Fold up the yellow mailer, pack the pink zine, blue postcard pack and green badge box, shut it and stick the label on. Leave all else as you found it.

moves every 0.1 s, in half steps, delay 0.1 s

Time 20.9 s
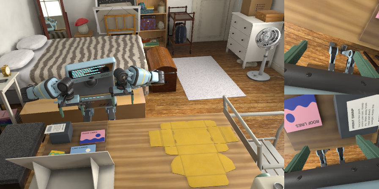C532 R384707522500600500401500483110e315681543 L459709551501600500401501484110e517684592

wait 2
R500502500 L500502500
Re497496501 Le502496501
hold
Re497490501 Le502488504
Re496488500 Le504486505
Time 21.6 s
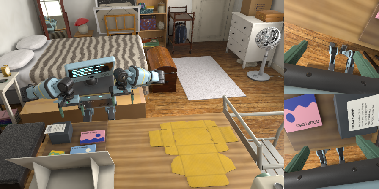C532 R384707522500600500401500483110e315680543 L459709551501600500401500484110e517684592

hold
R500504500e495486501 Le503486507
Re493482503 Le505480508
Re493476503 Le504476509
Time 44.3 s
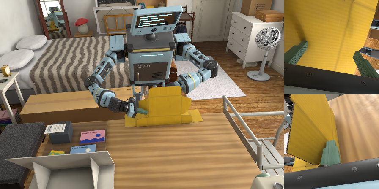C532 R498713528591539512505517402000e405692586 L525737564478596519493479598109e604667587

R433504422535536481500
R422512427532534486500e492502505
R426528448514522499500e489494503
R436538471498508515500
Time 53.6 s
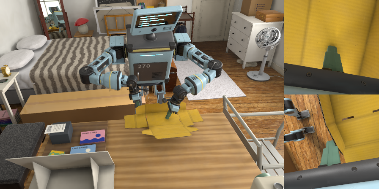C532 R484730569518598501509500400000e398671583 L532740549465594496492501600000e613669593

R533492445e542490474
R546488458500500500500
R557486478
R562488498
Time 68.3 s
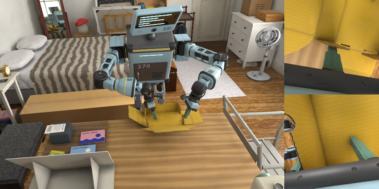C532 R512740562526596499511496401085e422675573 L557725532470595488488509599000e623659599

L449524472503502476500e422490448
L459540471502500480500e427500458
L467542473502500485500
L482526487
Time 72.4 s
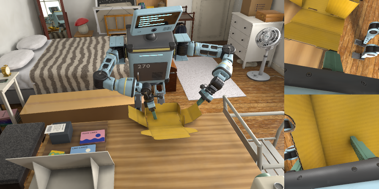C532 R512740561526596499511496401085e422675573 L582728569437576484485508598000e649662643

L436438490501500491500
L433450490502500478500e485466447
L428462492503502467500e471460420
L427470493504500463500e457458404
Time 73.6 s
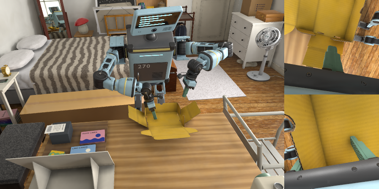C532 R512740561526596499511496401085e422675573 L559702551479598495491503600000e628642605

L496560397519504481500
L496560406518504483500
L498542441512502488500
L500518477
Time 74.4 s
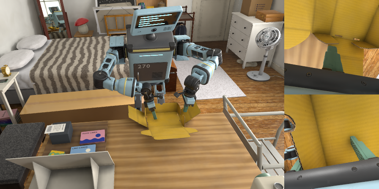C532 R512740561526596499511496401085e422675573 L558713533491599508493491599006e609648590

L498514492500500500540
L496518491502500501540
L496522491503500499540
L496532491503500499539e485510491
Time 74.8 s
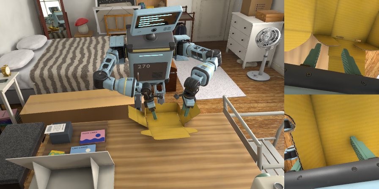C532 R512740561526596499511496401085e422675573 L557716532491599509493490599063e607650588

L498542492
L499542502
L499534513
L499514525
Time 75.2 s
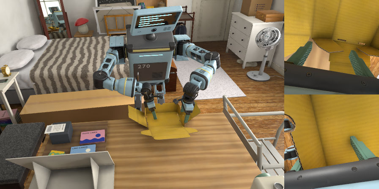C532 R512740561526596499511496401085e422675573 L557724533491599510493490599088e606653588

L499498537
L498490543
L495496546e524488514
L496504549e525488517
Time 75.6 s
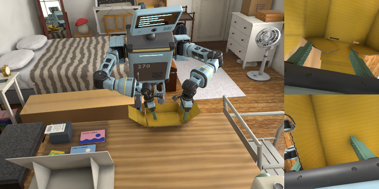C532 R512740561526596499511496401085e422675573 L556722541491599508492492599088e612650591

L496510549
L498518543502500501500
L497522536497500501500
L500526531494500499500
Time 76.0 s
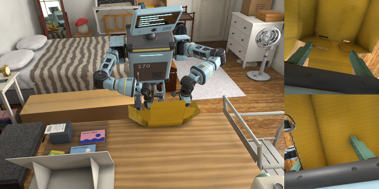C532 R512740561527596499511496401085e422675573 L555722549490599505492494600088e616649594

L500528523491500499500
L500524516496500500500
hold
L501526510501500498500
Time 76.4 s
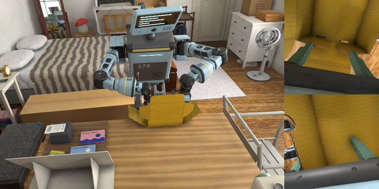C532 R512740562527596498511495401086e422675573 L555723551490600499492500600087e620649597

hold
hold
R500474504
R500424504e498456492
R503386499 L500526507
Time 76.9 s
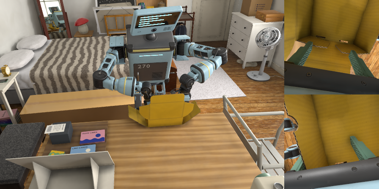C532 R512733562526597501511498401085e421671573 L555723552490600499492500600087e620649597

R495384497505504499500
R466408487506520494500
R435438472507538488500
R411468462510552483500e394494544
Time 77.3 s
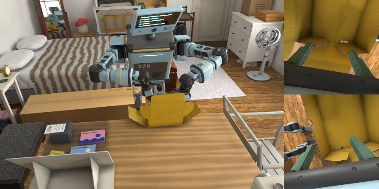C532 R507715560529596501501500400085e417663573 L554723552490600499492500600087e620649597

R399484458510558480500e389500557 L500526504
R396492456510560480500e395506565
R396494456510560480500e403508572
R398498457511562478500e412508576
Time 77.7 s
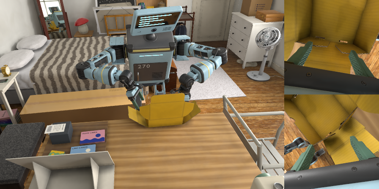C532 R485711551542591492460510409085e394663584 L554723552490600499492500600087e620649597

R403502460512562477500e424508576
R416514466515562474500e439514571
R430526472519562469500e447514569 L500526504
R444538480519560465500
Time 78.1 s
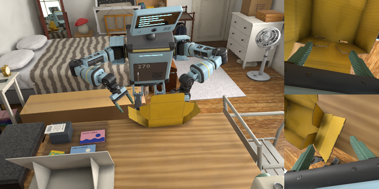C532 R464713543553582478425533443085e375666604 L554723552491600499492500600087e620649596

R454544487520556463500
R461546488520554463500
R466548487519552465500 L500528504
R487556487515540472500
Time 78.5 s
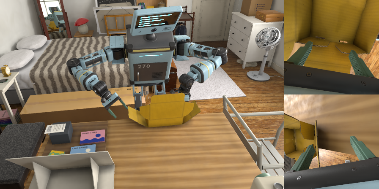C532 R455721540562571467422558477085e370668613 L554723552491600499492500600087e619649596

R510560487508526479500 L498528503
R531546491500514488500
R542524493499506495500
R546488497498502499500e515502474
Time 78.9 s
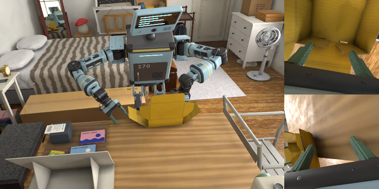C532 R458731538565564459428569493085e370674614 L554723552491600499492500600087e619649596

R549460499498500503500e513492475 L500526504
R549446499498500508500e514488473
R555450502498500511500
R557456502499500513500 L500526504
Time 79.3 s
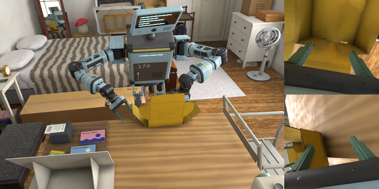C532 R469723539563566458426566493085e373673609 L554723552491600499492500600087e619649596

R562462502499500513500
R568470504499500513500
R565480504500500512500 L500526504
R542490504
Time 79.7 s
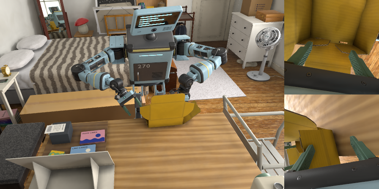C532 R484715540555572458419558492085e383673596 L553723552491600499492500600087e619649596

R514496499
hold
hold
hold
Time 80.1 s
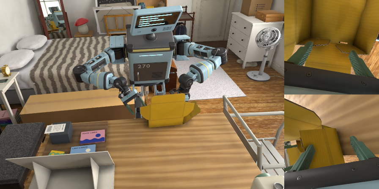C532 R486714540555572458419557492085e385673594 L553723552491600499492500600087e619649596

R505498496500498500479 L501526505501500498469
R511494493
R516492489500496500500e511490486
R520494491500494500500
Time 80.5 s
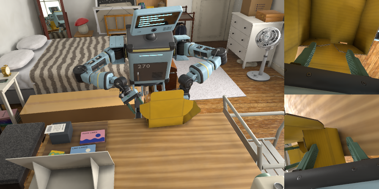C532 R487713539555572459419558491064e385673594 L553724552491600500492500600064e619649596

R533498496
R546506502499500497500
R548516506500500496500
R545524506500500496500
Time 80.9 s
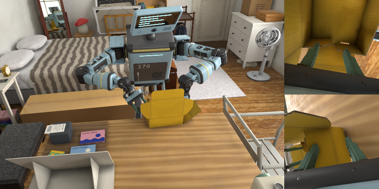C532 R495714539557571460420558490064e390673589 L553724552491600499492500600056e619649596

R542530504501500498500
R539534505501500505500
R527532505497500524500e550498467
R517530503494500541500e562484458
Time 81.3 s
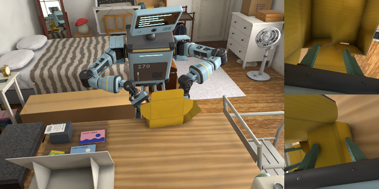C532 R503720540556573460418557490064e397678585 L553724552491600499492500600056e619649596

R507532500493500547500e564482459
R501538498492500544500e562488467
R492540498491502541500e555494475
R486538496490502540500e550496479
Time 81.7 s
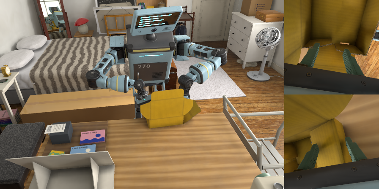C532 R504726540530584455405528487064e410675578 L553724552491600499492501600056e619649596

R476536497484502537500e539498486
R468530495482500534500
R476518497488500521500
hold
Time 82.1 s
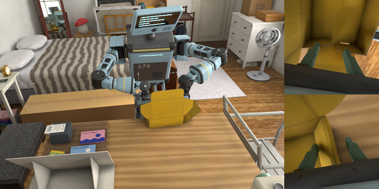C532 R499733539508583445401501487064e418675574 L553724552491600499492501600056e619649596

hold
hold
R498502499500500500460
R498502499500500500460
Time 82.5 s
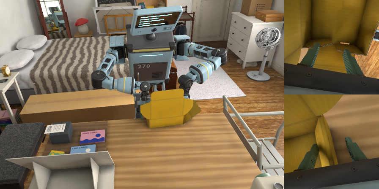C532 R499733540508583444401501487063e419675574 L553724552491600499492501600056e619649596

R498500499499500502460
R497500498501500503465
hold
R495504497501502503500
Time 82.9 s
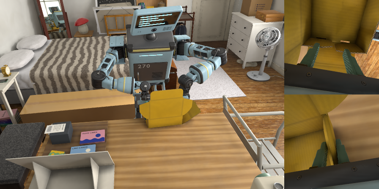C532 R499733540509583444401502486014e418675575 L553724552491600499492501600056e619649596

R499506497 L501514503
hold
hold
L510468503502492504500e513482513
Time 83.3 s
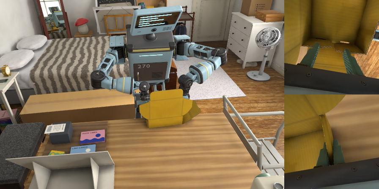C532 R498733540509583444401501486009e417675575 L553724552491600498492501600056e619649596

L520428505502482508500e531466530
L541432506499462518500e559476557
L560466513500444528500
L569488513499436532500
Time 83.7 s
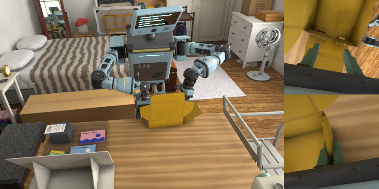C532 R499733540508583444401501487009e418675574 L561713554479598494466498594056e630646607

L570494512499436532500
L568496511499436532500
L569498509499436532500
L566504507502438532500e542522593
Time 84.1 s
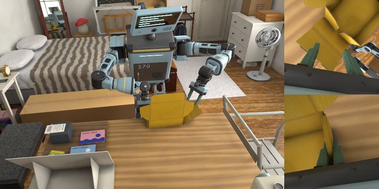C532 R499733540508583444401500487009e418675574 L575712556464591481432488572056e642651623

L561512504504440535500e530518581
L554520500508440537500
L548528498511440539500
L545532495510442541500
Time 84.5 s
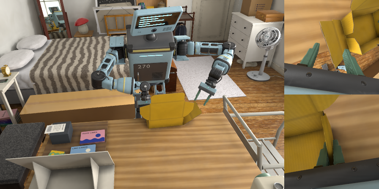C532 R499733540508583444401500487009e418675574 L588716557452580463413461529056e650657644

L544540494510444541500
L537542492511448539500
L527546490510456534500
L501554487504470524500
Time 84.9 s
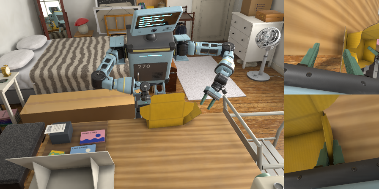C532 R499733540508583444401500487009e418675574 L596725556447568449424436493056e651660651

L475556483497484512500
L458528484496494507500
L455490489
L456460492498500499500e496478479
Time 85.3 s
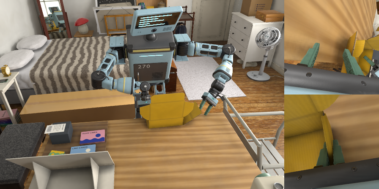C532 R499733540508583444401500487009e418675574 L590732553446564445429430489056e650662646

L455446494500500496500e498474485
L450444493501502494500e495478478
L446452493503500490500
L442460491503500488500
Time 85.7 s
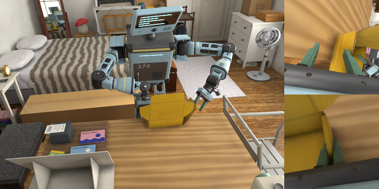C532 R499733540508583444401500487009e418675574 L580721551449566445426433489056e649658642

L438466491501500487500
L433474490503500488500
L435480491502500489500
L459488494501500494500e481484458
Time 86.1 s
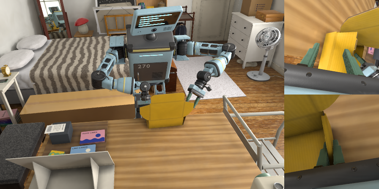C532 R499733540508583444401500487009e418675574 L565713549457572445420442487056e645654628

L485496498e491488483
Le500500500
hold
hold
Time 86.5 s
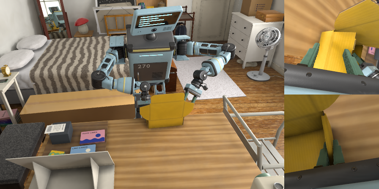C532 R499733539507583444401500487009e418675574 L563713548457572445419443487056e644653626

L504504493500502500507
L506506487500504500500
L492508486500504500500
L473510486501504503500
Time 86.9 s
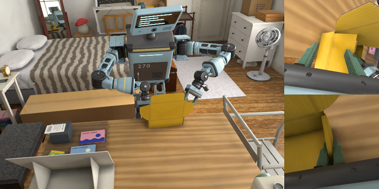C532 R499733539507583444401500487009e418675575 L563714546456572446419442489063e643653625

L460514490
L453516493500500504500
L454524495500500504500e479516464
L458532496e476516462
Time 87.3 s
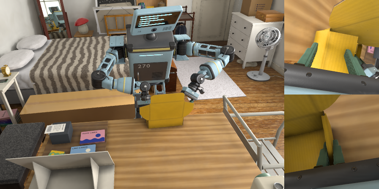C532 R499733539507583444401500487009e418675575 L554717544454571447421440490063e639656618

L467534497501502482500
L478534498505502461500
L487534499506500452500
L496538500504498451500
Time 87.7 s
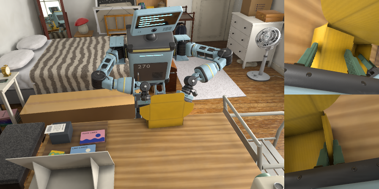C532 R499733539507583444401500487009e418675574 L549724544470580449410459489063e630655606

L504544500502498454500e441492443
L513546501498500457500e449494453
L526540504495500457500
L536532506491498460500
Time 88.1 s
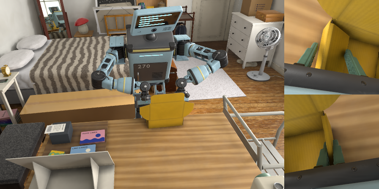C532 R499733539507583444401500487009e418675574 L550732544494585448402486488063e621654598

L527516502492498474500
hold
hold
hold
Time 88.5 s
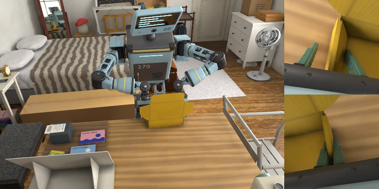C532 R499733539507583444401500487009e418675574 L554735545507583444401500487064e617655594

L500500500500500500460
L500500500500500500460
L501500498500500500460
L503500499500500500465
